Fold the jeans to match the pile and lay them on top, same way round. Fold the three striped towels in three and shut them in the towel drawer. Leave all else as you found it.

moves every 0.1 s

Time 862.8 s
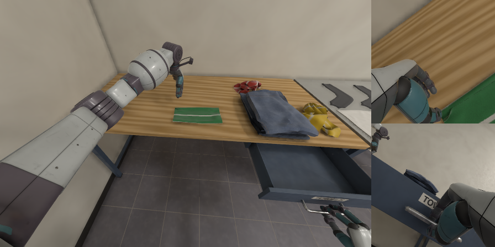C543 R647655278507557582504418557002t521545652i529567654m505568654e620588127 L488606429497591458493458410035t522469653i530414654m506414654e427565333 E505545

R498497492
R498497492
R498497493
R498497493
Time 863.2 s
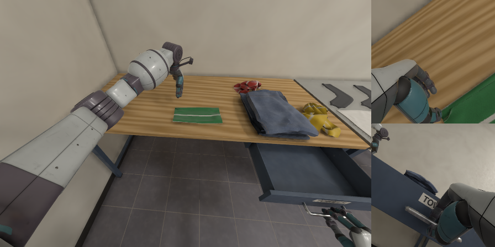C543 R647655276507557582504418557002t521545652i529567654m505568654e619586126 L488606429497591458493458410035t522469653i530414654m506414654e427565333 E505545

R498497493
R498497492
R498497492
R498497492
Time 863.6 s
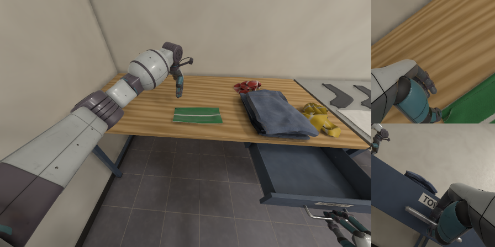C543 R647655274507557582504418557002t521545652i529567654m505568654e619585124 L488606429497591458493458410035t522469653i530414654m506414654e427565333 E505545

R498497493
R498497493
R498497493
R498497492
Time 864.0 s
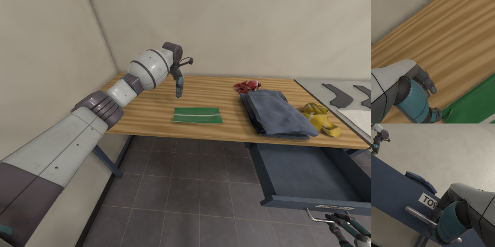C543 R647655271507557582504418557002t521545652i529567654m505568654e618584123 L488606429497591458493458410035t522469653i530414654m506414654e427565333 E505545

R498496492
R498496492
R498497492
R498497493
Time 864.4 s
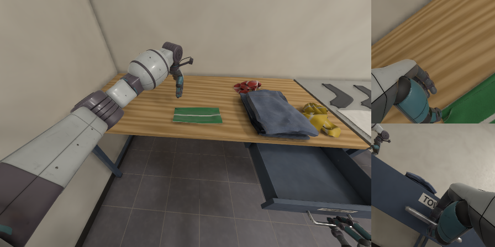C543 R647655268507557582504418557002t521545652i529567654m505568654e617582122 L488606429497591458493458410035t522469653i530414654m506414654e427565333 E505545

R498497493
R498497493
R498496492
R498496492
